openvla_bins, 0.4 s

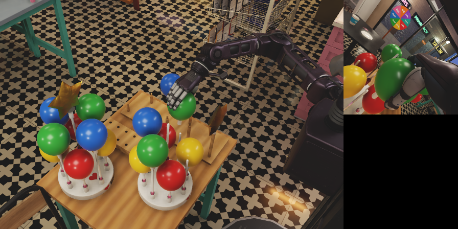R 36 -37 1159, -32 80 51, -57 27 -78, 81, tips 12 -11 102, 17 91 102, 3 91 104, -10 88 102, -24 87 86. Base. Camera 1204, 4 -67 -74

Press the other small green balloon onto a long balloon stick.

133 144 128 127 119 116 236 128 128 128 128 128 128 128 128 128 128 128 128 128 128 128 128 128 128
